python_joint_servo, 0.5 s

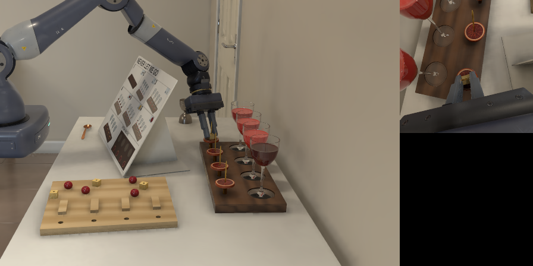R joints -17 66 58 -35 58 -76, 664 75 890, 20 -45 -87, -92 -40 -1, 17. Torso joints 570. Base. Camera 500 -1331 1348, 9 95 -31, 100 -8 3
arm.servo_j([-0.303, 1.159, 1.004, -0.619, 1.004, -1.332])
arm.gripper.move(0.017)
torso.move(0.570)
base.move(0.000, 0.000, 0.000)

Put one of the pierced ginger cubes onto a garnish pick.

arm.servo_j([-0.306, 1.147, 1.006, -0.621, 1.013, -1.332])
arm.gripper.move(0.033)
